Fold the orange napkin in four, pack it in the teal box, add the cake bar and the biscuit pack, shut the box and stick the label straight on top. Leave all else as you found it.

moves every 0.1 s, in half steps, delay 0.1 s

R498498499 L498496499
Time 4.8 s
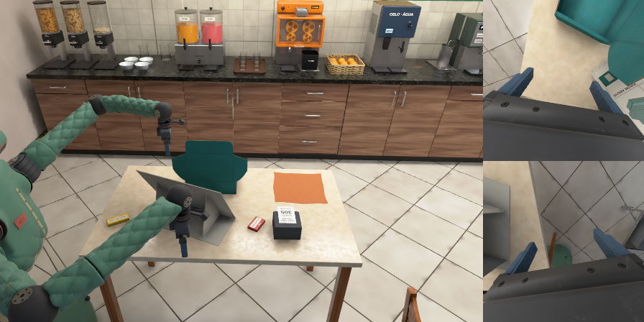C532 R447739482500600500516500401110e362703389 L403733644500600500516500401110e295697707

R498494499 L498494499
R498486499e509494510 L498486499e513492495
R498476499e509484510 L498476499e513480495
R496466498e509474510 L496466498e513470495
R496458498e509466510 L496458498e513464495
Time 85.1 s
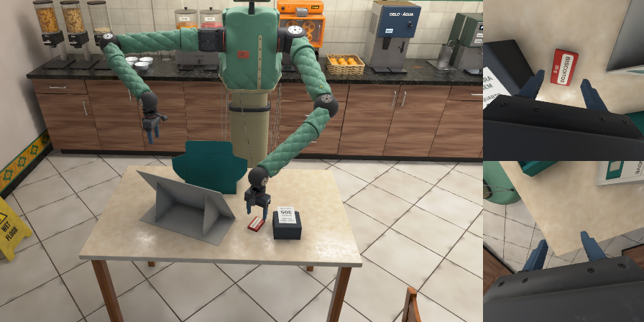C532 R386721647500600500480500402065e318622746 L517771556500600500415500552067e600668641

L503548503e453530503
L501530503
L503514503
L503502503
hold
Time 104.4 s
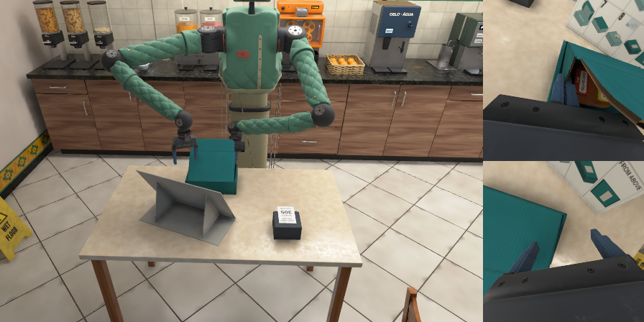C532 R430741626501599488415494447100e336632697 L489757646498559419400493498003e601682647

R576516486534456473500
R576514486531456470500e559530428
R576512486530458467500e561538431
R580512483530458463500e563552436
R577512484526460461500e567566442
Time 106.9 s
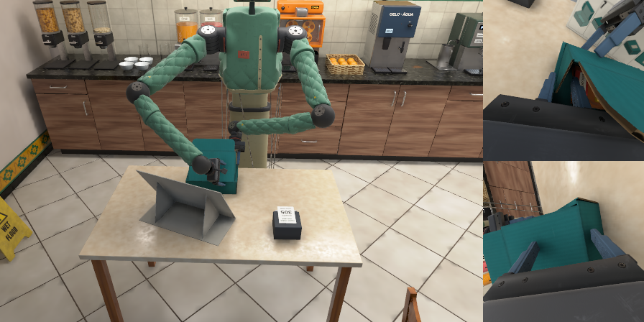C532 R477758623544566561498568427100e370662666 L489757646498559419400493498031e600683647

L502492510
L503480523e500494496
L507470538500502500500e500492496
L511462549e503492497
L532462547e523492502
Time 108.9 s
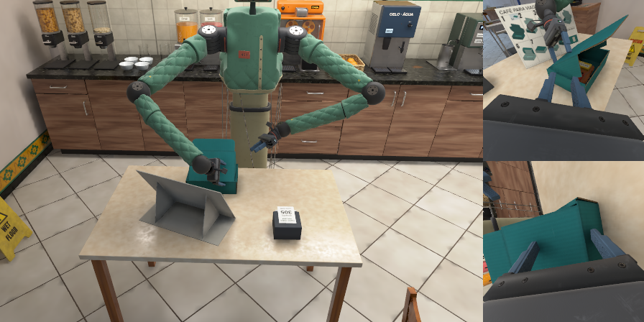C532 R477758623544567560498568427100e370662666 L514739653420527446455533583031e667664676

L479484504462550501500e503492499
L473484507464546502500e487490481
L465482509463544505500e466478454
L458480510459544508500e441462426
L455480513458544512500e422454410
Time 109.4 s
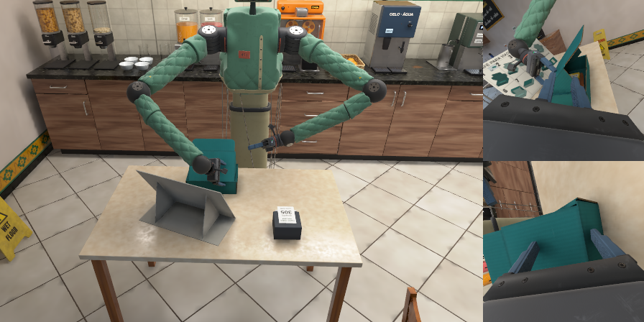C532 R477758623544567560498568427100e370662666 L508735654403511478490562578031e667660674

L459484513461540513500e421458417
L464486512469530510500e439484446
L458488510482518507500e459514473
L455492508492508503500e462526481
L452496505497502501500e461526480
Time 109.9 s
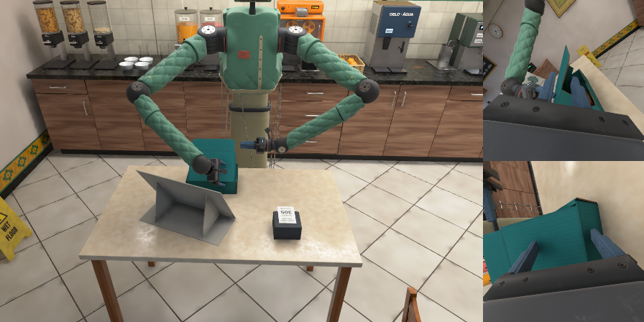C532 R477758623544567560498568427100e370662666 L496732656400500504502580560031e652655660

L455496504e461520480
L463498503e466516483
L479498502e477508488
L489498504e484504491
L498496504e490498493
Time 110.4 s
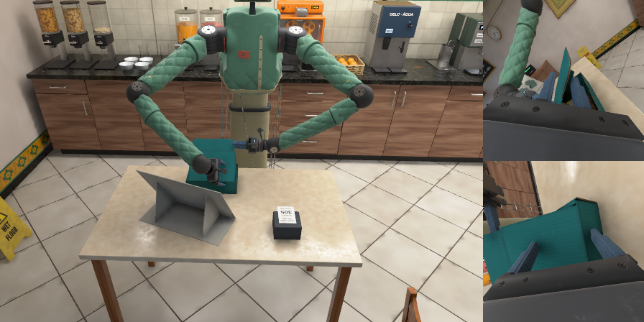C532 R477758623544567560498568427100e370662666 L487732657400500504503580559031e646660657

Le492494492
hold
hold
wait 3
L501500503
hold
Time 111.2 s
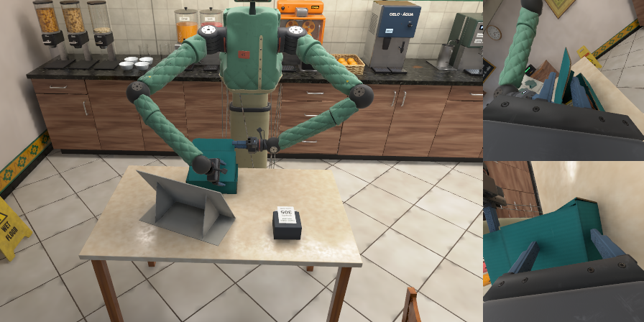C532 R477758623544567560498568427100e370662666 L487732657400500504503580559031e645660657

hold
hold
L501496503500500500470
hold
hold
L501498503
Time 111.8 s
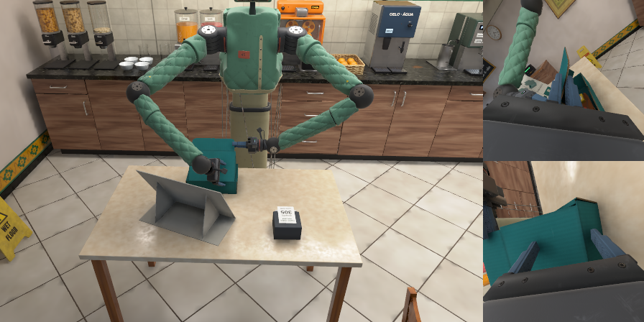C532 R477758623544567560498568427101e370662666 L487732657400500504503580560003e645660657

L501498503496500500500
L500502504484500502500
L501506507469500501500
L502512510451500502500
L500518509436500502500
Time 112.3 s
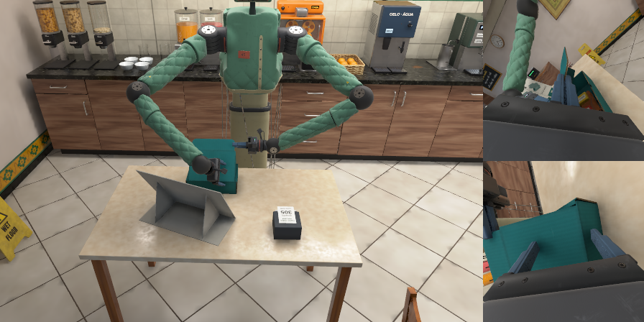C532 R477758623544566560498568427101e370662666 L487733658400500504502589546002e646663658

L500522509427500502500
L500522504422498503500
L500524500424498503500e507548529
L500524496422498503500e504548530
L501522492424498503500e501544527
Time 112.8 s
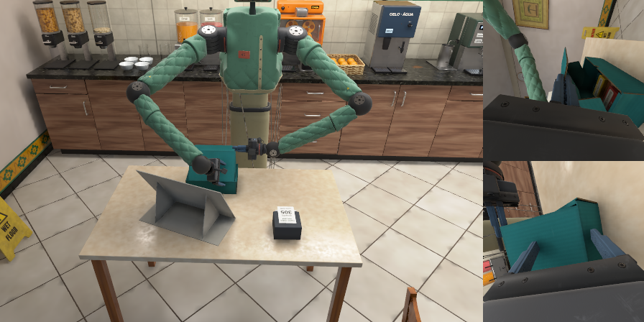C532 R477758623544567560498568427100e370662666 L487740659400500505499598481003e649674666

L500522489424498503500e496534518
L499518487427498502500e491520505
L500516485433498503500e486506492
L499510487446498502500e483502488
L499506488460498502500e486498487
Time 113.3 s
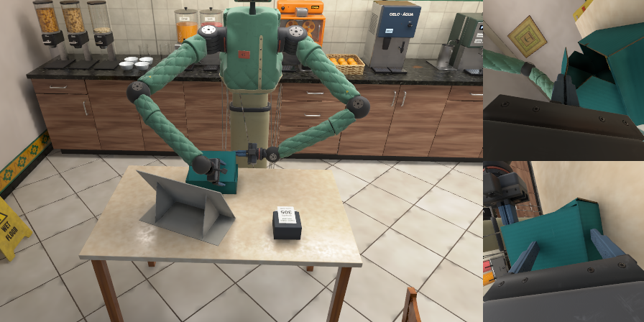C532 R477758623544567560498568427100e370662666 L487745656400500505496567426002e649680669

L500504491472498503500e486498487
L500502496484498502500e488496488
hold
hold
hold
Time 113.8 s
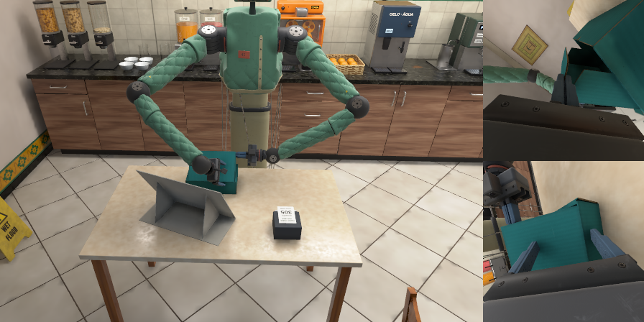C532 R477758623544567560498568427100e370662666 L487747654400500505496552415002e647679668

L501494503513498501528
L501490507529498500500
L501484513551500499500
L502480516571500499500
L502478516580500498500
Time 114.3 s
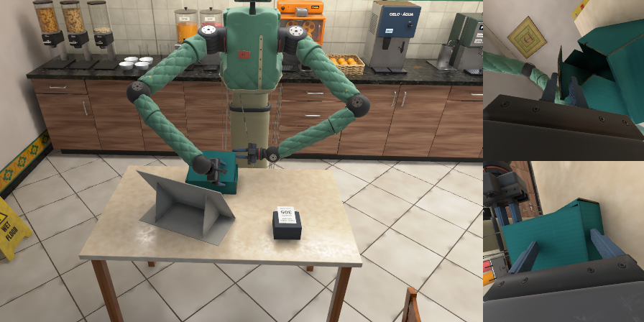C532 R477758623544567560498568427100e370662666 L487745656400500504497572431030e647677666

L502476516575500498500
L506478511563500497500
L514482508545500498500
L535484505525500498500
L551484503508500497500e532466508
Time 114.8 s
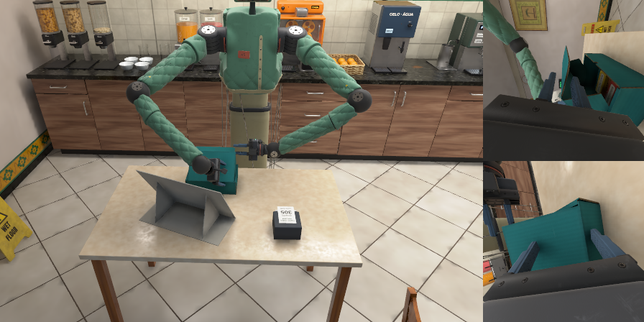C532 R477758623544567560498568427101e370662666 L489740659400500504499598480030e646667660

L544468509500498489500e540460513
L525452513499496482500
L510454513499496482500
L504468511499498487500
hold
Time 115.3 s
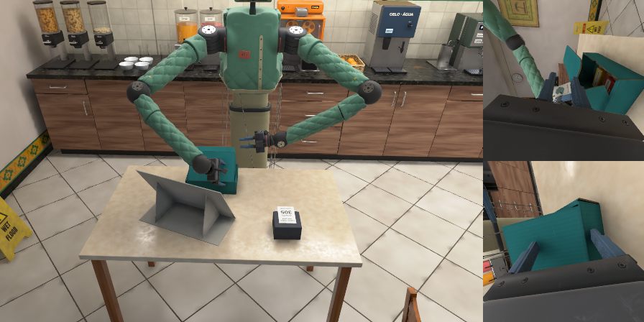C532 R477758624544567560498568427100e370662666 L497731660401512501511598482030e657658665

L499494502
hold
hold
L482500505498500499482
L460502506
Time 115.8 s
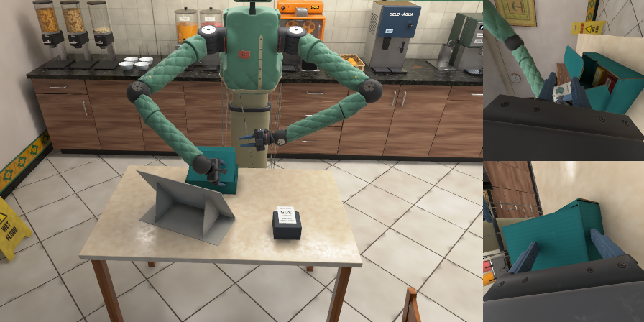C532 R477758623544567560498568427101e370662666 L496730660401513501513597481030e658657665

L435506508496502500500
L419508510
L423512510491502500500
L439516508482502501500
L467528505462500503500
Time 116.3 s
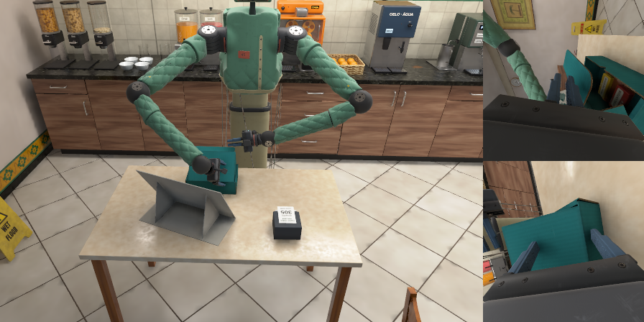C532 R477758623544567560498568427101e370662666 L479733662401514503512596475012e648670663

L490540502444500503500e495574540
L502542495432500505500e501570547
L502538490428500505500e497562540
L501534487426498504500e494554537
L501526487430498504500e494546532
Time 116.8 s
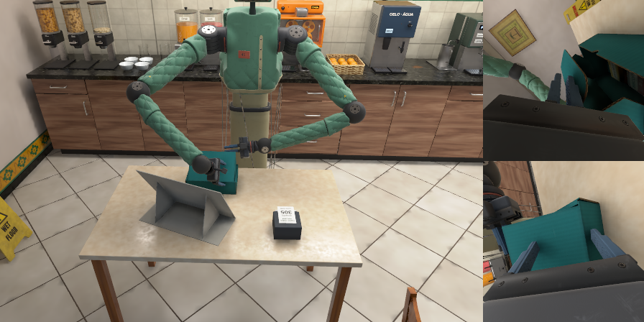C532 R477758623544567560498568426100e370662666 L476743661400509497509569428011e646690674

L502518486439498504500
L501514487448500503500
R502498505497500501500 L501512492460500502500e487506494
R502500505496500500500 L500512496471500502500e486502492
R501502507491500500500 L501518503478500501500e487506494
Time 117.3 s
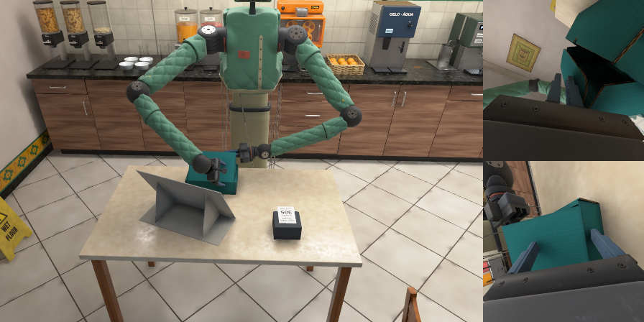C532 R477758623544568559497566425101e370661666 L475748658400504493508527404011e646699681

R502502510487500501500 L501522507482500501500e486508496
R502502510484500502500 L501524507484500502500e487508494
R500504509484500502500 L501522507484500502500e485506493
R500504509484500502500 L501524507482500501500e485508495
R501504507485500500500 L502522505482500501500e486508498
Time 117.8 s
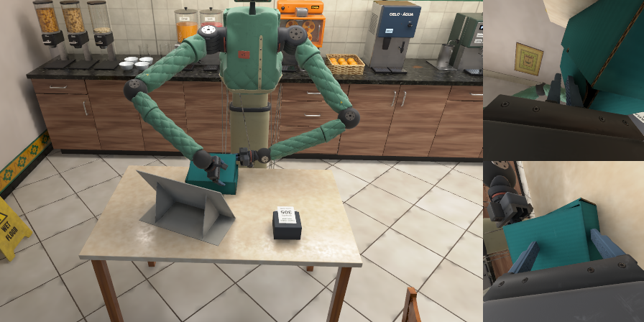C532 R477760624543576549497556417100e366659669 L475755659400502492508510401012e644702683

R503504508487500501500 L503522503486500502500e485506493
R501502507488500501500 L501516503488500501500e485500489
R502500505 L502508501e490496487
Le492494488
hold
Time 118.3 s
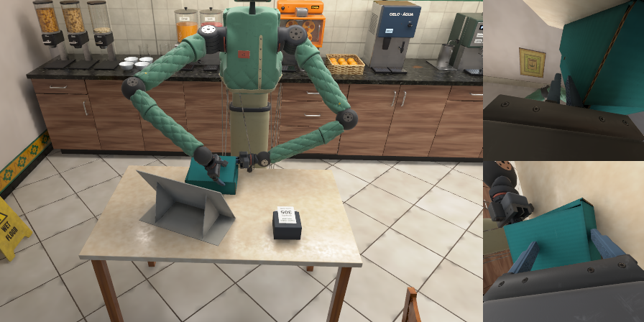C532 R477761625543580542496547412101e364658670 L475759660400500492508500400011e642705684

hold
L511496509
L520496520
L531496523
R503498503498500499500 L542494523504500502500
R503500503494500499500 L566492519509500500500
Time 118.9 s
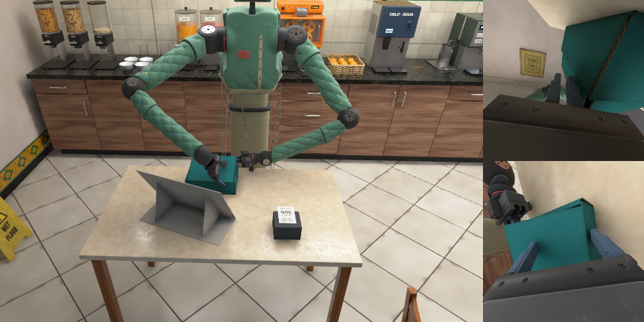C532 R477761625543580542497548412100e363658671 L480759663400500492508500400012e647703687

R502502505489500500500 L591492512513500499500
R501506507484500502500 L603492509515500500500
R501506507481500503500 L603492509515500500500
R502506505482500501500e498494499 L590490509513500499500
R502506505484500502500 L571492508512500499500
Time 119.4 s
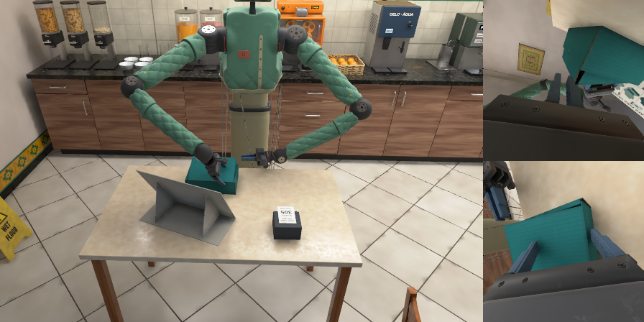C532 R477762626542584534496539408100e361657672 L502758666400502492508511401012e662690689

R500506504484500502500 L546494505
R499506506482500501500 L518496504504502502500
R499508506480500500500
R499508506479500502500 L499498502500500500500
R500506504482500501500
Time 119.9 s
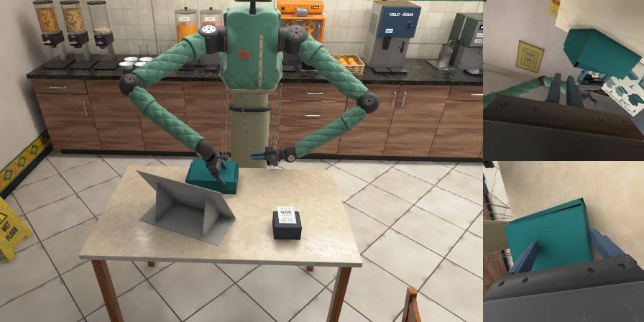C532 R477763627542589521496524403100e359655674 L513757667400502493508517402012e668683691

R500504504485500500500
hold
hold
R501500503499500502500
hold
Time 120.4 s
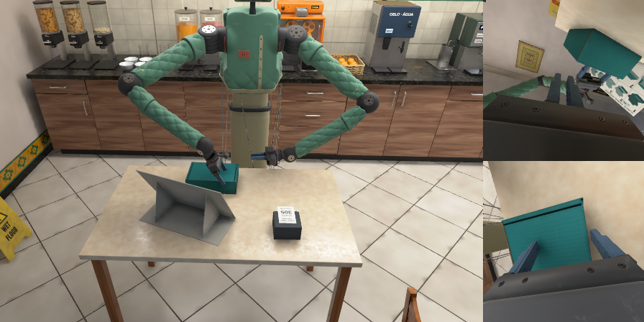C532 R477764627541590512496515401100e357655675 L512757667400502492508517402012e668683691

hold
R493482501498500499460 L499498502500500500506
R486464496497502501460
R498452484493504506460e504472486
R522450470488508512460
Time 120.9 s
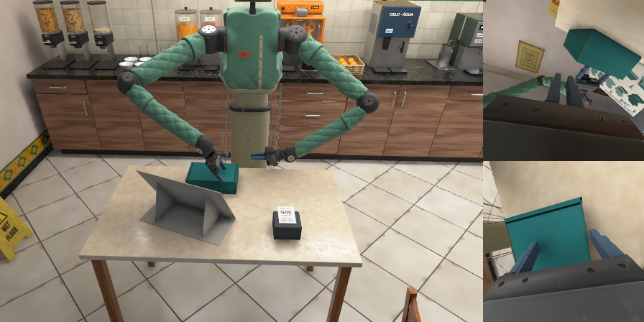C532 R476761627541591511496514401087e356653677 L512757666400502492508517402015e668683691

R557460455479512522465
R584476443474516528500
R601480436469518530500
R607478432466520531500
R607474432465522530500e644500407
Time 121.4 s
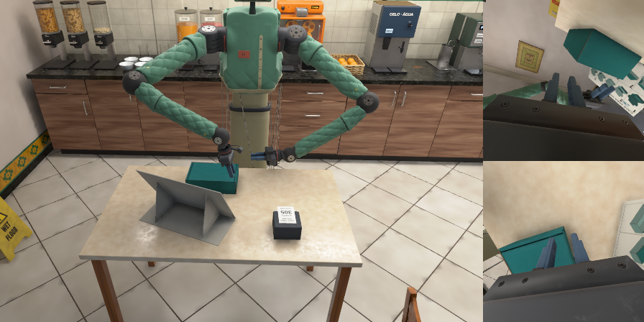C532 R494752612519597486482490402030e378648656 L512757666400502492508517402018e668683691

R606474434465522530500
R608472434462520531500
R606472434462520531500
R598476437461520529500e672506448
R590486440462518527500e668508461
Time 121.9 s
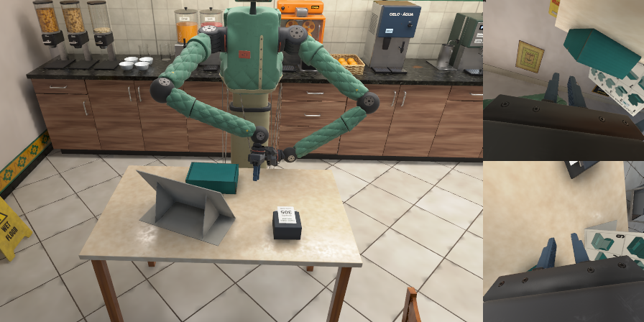C532 R520747595490590457473456414030e410648640 L513757667400502492508517402018e668683691

R584500443462506520500e648516476
R575518450463490514500e616522490
R563538456464472508500e586530499
R554554463465462504500e561536505
R544560469468460503500e549542509
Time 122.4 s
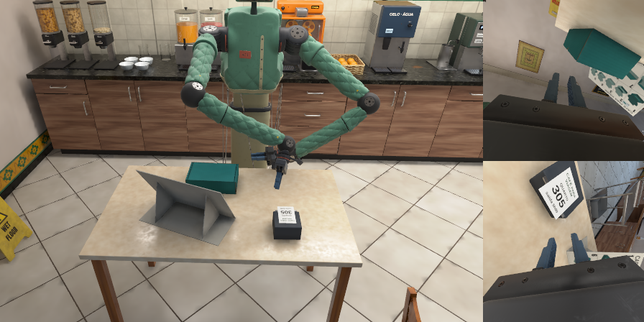C532 R542749579479568430482427434030e443651634 L513757667400502492508517402018e668683691

R535554476472466503500e542540510 L499498502
R524542485481474503500
R513526490488484501500
R505510498
R499502502497498501500
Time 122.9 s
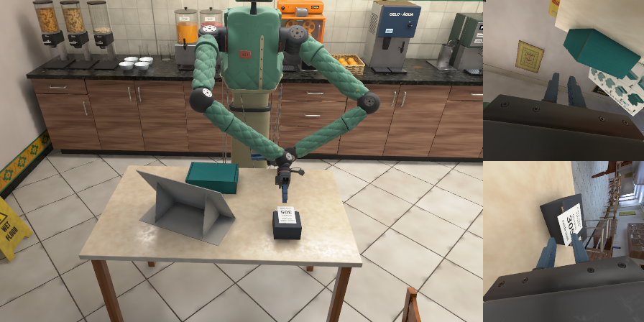C532 R551762573498551414499414449030e451658635 L513757666400502492508517402018e668683691

hold
hold
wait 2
R497498503 L497498503
R495498502 L495498502
hold
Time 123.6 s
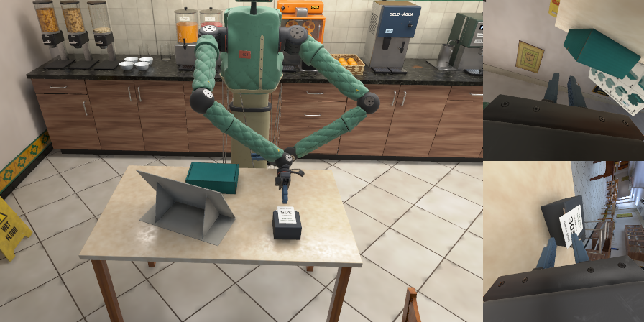C532 R551762573499550413500413450030e452658635 L513757667400502492508517402018e668683691

hold
hold
R498500490
R497502477
R498502471
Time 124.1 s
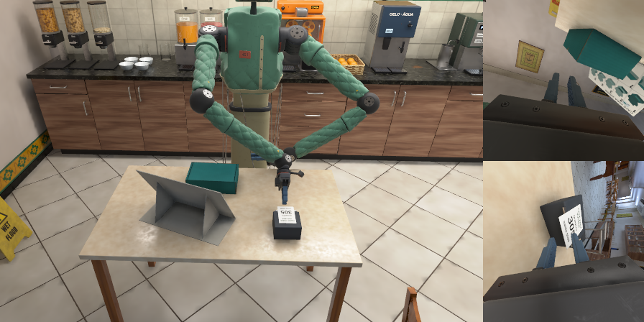C532 R551763571499550413500413450030e451659636 L512757667400502492508517402018e668684691

R498500471e519506502
R497494477
R497488483
hold
R497494501
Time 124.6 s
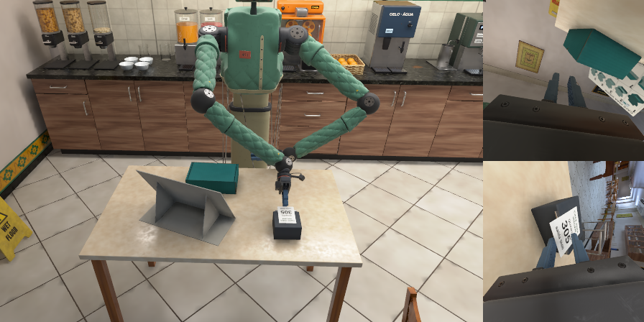C532 R551763565499550413500413450030e453658635 L512757666400502492508517402018e668684691

hold
hold
R499498502500500500470
hold
hold
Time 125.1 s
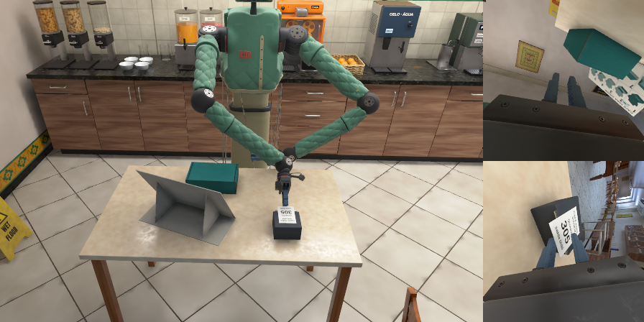C532 R551762565499550413500413450026e453658635 L512757667400502492508517402018e668684691

hold
R497496503
R497488503
R497472501
R497450497e499474493
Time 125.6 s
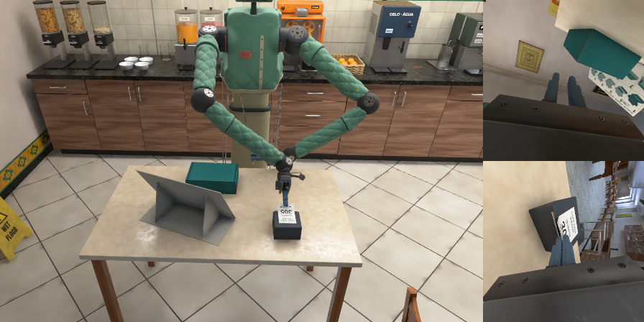C532 R551760564499550413500413450000e452657635 L512757666400502492508517402018e668684691

R496438494e500468491
R495426491e493460490
R490422498e484458491
R471436516e470462493
R451454535e458472497
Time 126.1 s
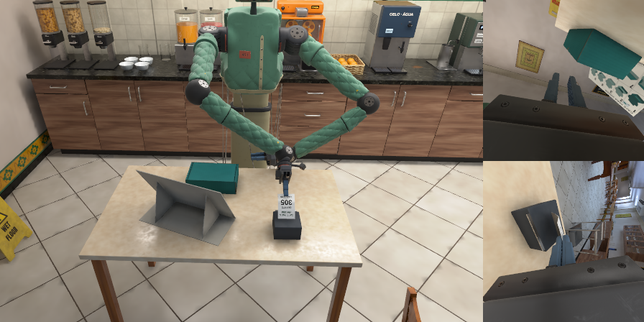C532 R549744563499550413500413450000e448646633 L512757667400502492508517402018e668684691

R429474560500502500500e440484502
R413488577e427494507
R404498587500502500500e421498511
R404500587e422496513
R406500587500502500500e427500516
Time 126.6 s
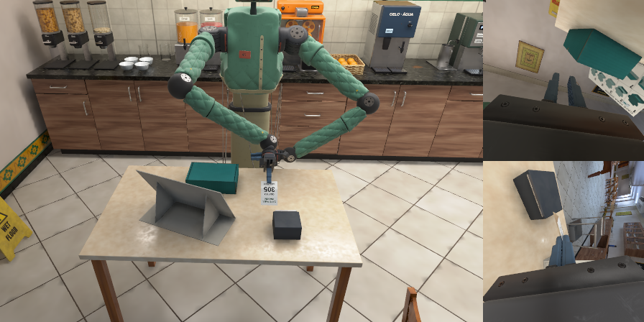C532 R529739581498550413500413450000e429640633 L512757667400502492508517402018e668684691

R405500589e426502519 L500496500499500497500
R406500587500502500500e404532534 L499490488497502488500
R406500587e398542542 L496480474495502476500
R416500576498502499500e416530537 L493474462493504466500e501438454
R426500568498502499500e420538543 L493468457492506459500e493420438
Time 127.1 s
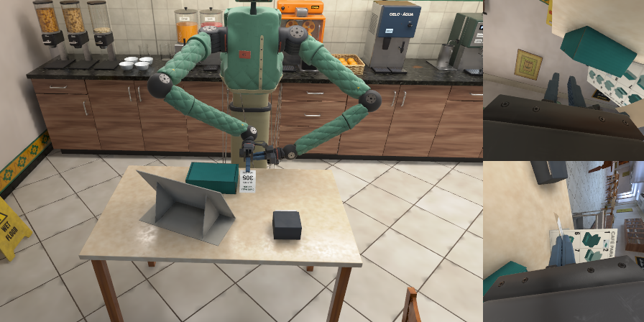C532 R505739604497550414499414450000e403643641 L512755663401514493509514401018e669679688

R434500560500502500500e423540545 L494470456492506459500e480406421
R436500559e435522539 L490476458494506460500e463398407
R440498556e439516539 L487480459494508460500e445388397
R440500556500502500500e431532552 L483482460495508463500
R430500563e426528559 L467484450495508463500
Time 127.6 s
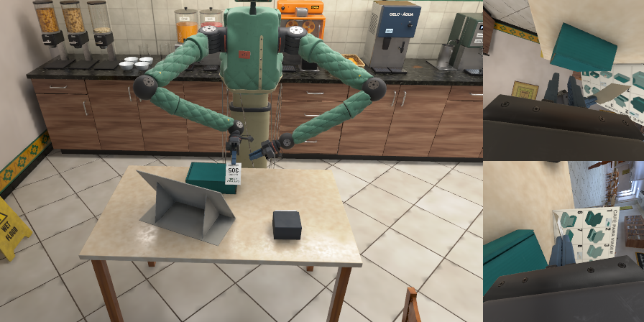C532 R488740620496550414498414450000e383649653 L510749651412548497506504400018e664656670

R422500572e412532575 L451490443494510460500e360366372
R419498573e414528580 L440496438494510460500e336372381
R426498568498502499500e423520575 L436502443496510465500e327384397
R439498558e434520574 L440504453498508471500e323390415
R453500547e447516564 L451504463497506477500
